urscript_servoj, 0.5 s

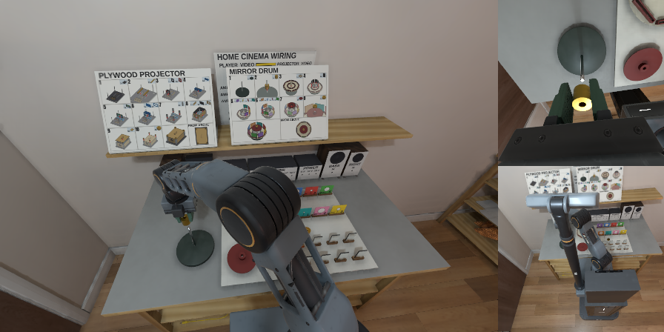R joints -42 31 88 -1 61 42, 438 335 201, 1 0 -100, 1 -100 0, 27. Torso joints 481. Base. Head -6 39. Camera 25 158 740, 77 -8 -63, -10 -100 0
servoj([-0.7285, 0.5338, 1.5288, -0.0109, 1.0727, 0.7276])
rq_move(182)
set_torso([0.481])
set_base([0.000, 0.000, 0.0000])
set_head([-0.0996, 0.6817])

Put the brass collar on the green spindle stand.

servoj([-0.7273, 0.5714, 1.5614, -0.0115, 1.0025, 0.7272])
rq_move(187)
set_base([0.000, 0.000, -0.0001])
